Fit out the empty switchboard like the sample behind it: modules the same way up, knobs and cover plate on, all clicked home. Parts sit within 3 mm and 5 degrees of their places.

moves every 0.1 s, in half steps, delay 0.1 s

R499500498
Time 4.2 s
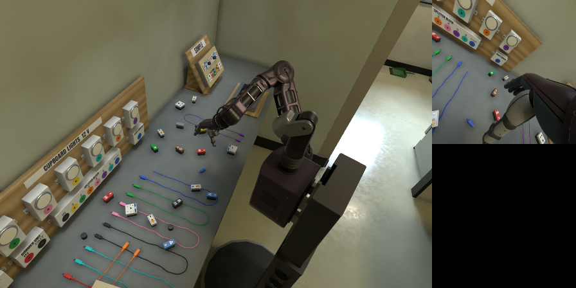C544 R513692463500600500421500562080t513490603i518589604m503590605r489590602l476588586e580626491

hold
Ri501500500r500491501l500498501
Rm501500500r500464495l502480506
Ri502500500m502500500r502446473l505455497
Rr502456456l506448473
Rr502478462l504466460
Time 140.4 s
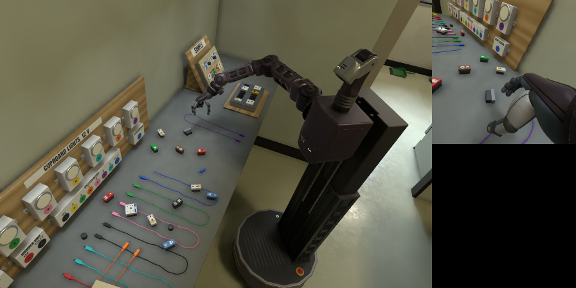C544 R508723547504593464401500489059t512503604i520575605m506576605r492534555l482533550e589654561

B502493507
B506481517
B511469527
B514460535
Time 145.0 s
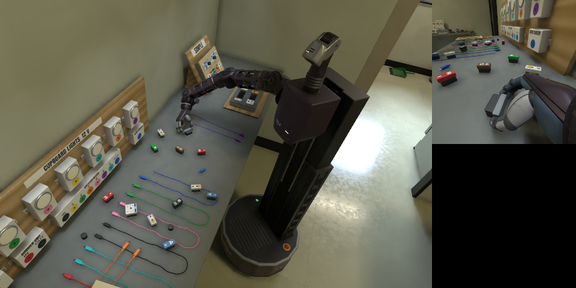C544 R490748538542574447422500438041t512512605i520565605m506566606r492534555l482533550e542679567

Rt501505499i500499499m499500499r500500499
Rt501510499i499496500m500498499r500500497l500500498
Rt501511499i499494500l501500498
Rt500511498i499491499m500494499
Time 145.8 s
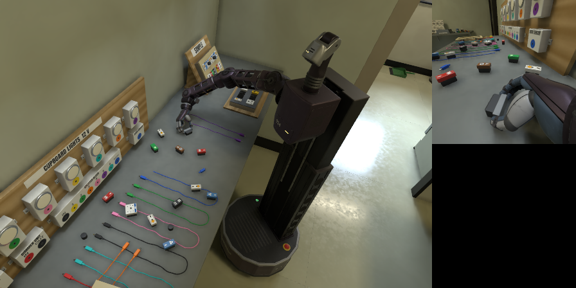C544 R490748538542574448422500438039t512513604i520565605m506565605r492533551l483533546e542679567

R502490499
R502482499r500500498l500500498
R502468499
R500460498501500502500e515478522
R501456496510500509500r499501499l500501499e523464532
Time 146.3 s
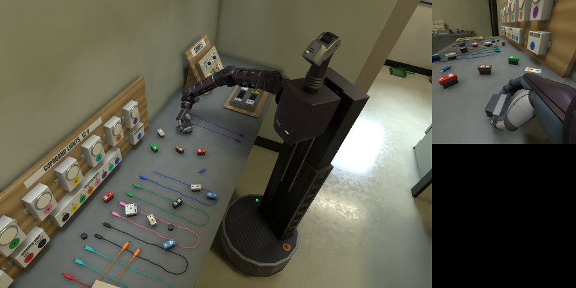C544 R490743538541575448422500438039t512513604i520565605m506565605r492533549l482533544e544675571

R502462492524500518500
R502470484544500533500
R505478479555500544500
R505482479550500541500r500501499l500501500
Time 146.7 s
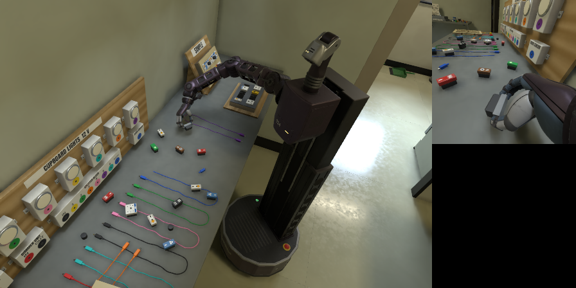C544 R490738537528590466421501438039t512513604i520565605m506565605r491534548l482534543e550660579

R502488482538500532500
R499492485529500523500
R501494488526498521500
R503494488528498521500
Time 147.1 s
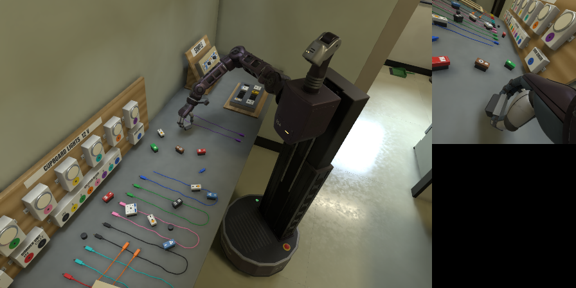C544 R490736534507599492421501438039t512513604i520565605m506565605r491535547l482535543e551654581

R503494486529500523500
R504494484531500526500
R501496486531500526500
R499496487531500526500
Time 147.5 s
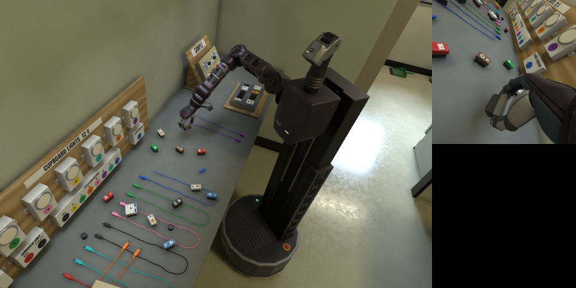C544 R490735533491599512422501438039t512513604i520565605m506565605r491535547l482535543e552654581

R499496485538500530500
R500496482552500541500
R501502480553500544500
R502514482541500534500
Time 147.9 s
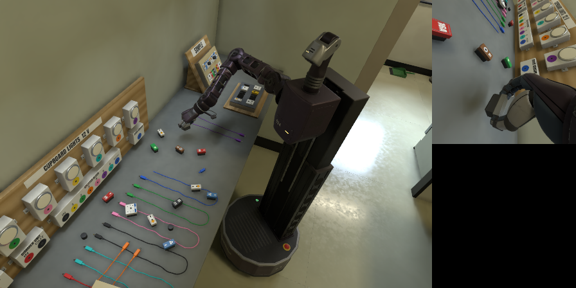C544 R489734530465583544422500438039t512513604i520565605m506565605r491535547l482535543e549663578

R500528490524500520500
R501538496
R500538498
R502532499
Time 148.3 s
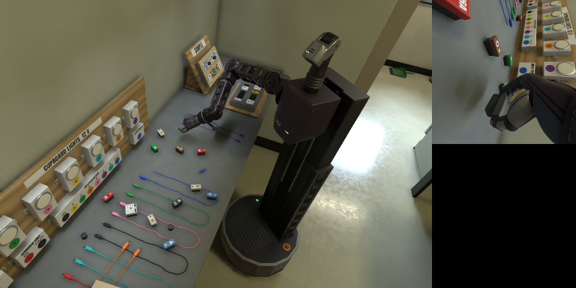C544 R489740529458574552422500438039t512513604i520565605m506565605r491535547l482535543e548672575

R502520499
R500508500502500500500
R500502498
hold
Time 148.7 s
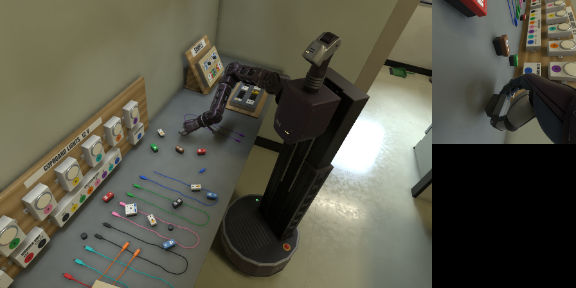C544 R489743529458574553422500438039t512513604i520565605m506565605r491535547l482535543e548674574

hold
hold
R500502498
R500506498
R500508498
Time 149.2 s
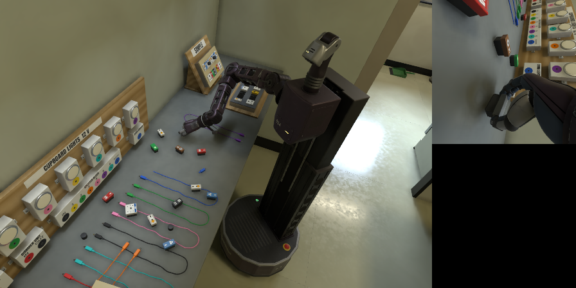C544 R489744529458574553422500438039t512513604i520565605m506565605r491535547l482535543e548675574

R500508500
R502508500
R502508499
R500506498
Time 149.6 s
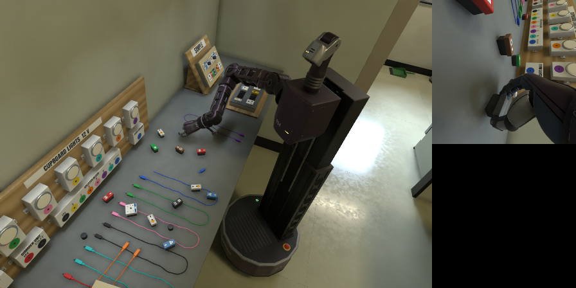C544 R489746529458574553422500438034t513516604i519562605m506564605r491535547l482535543e548676573

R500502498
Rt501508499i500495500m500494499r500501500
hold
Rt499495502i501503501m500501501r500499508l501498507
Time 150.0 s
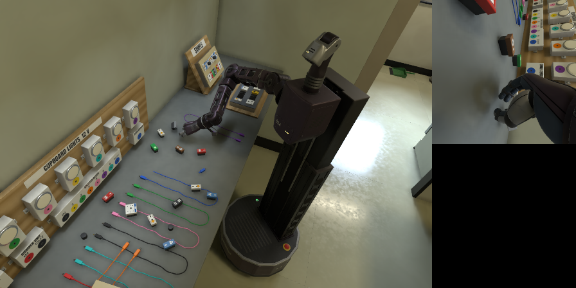C544 R489746529458574553422500438016t514528602i519555604m506557604r492536547l482535543e548676573

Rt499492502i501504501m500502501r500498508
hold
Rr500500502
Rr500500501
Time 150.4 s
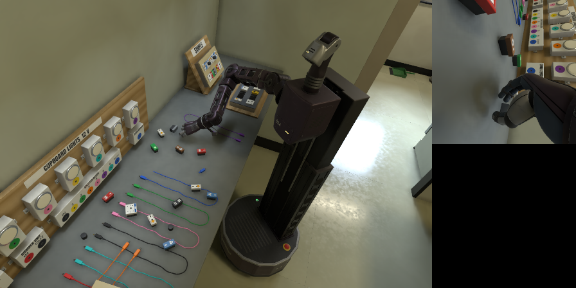C544 R489746529458574553422500438027t513520604i520559605m506560605r492534555l482533550e548676573

Rt500499500
Rt500493500i500507500m500507501
Rt500483500i500516500m500516501
Rm500515500
hold
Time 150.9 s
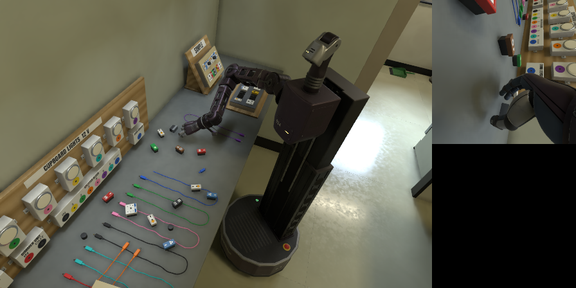C544 R489746529458574553422500438056t512505605i520574606m506574605r492534556l482533550e548676573

Rt500496500
hold
R500498498
R500490498
R500480498
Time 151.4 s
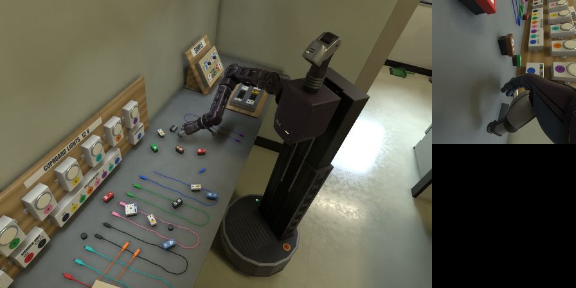C544 R489746529458574553422500438060t512503605i520575605m506576605r492534556l482533550e548676573

R500468498497500497500
R500458500490500491500t500501500i500499500m500499500
R500454502473500477500t500506500i500497500m500497500r500500499l500500499
R497456503457500465500t500501500i500499500m500499500r500500499l500499500
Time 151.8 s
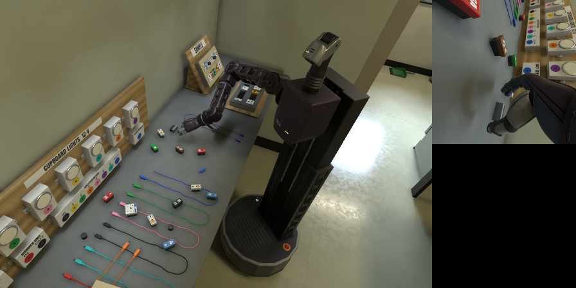C544 R489739529462578549422500438059t512503605i520575605m506575605r492534556l482533550e548668576

R497460505450500459500t500505500i500497500m500497500l500500499
R497464505450500461500t500499500i500501500m499500500r500500501l500500501
R497470503453500464500r500500501
R495474503460502468500i500501500m500501500
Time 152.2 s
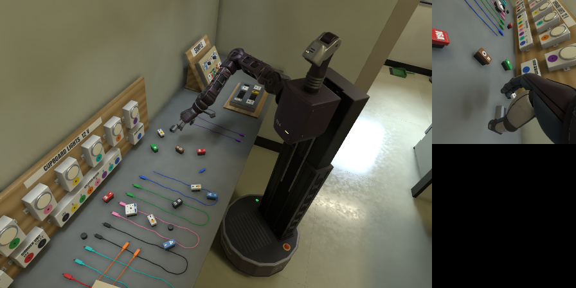C544 R489732530489598515422501437054t512506605i520573605m505573605r492534555l482533550e551654580

R496480501469502476500
R498490500482500488500
hold
R503500497
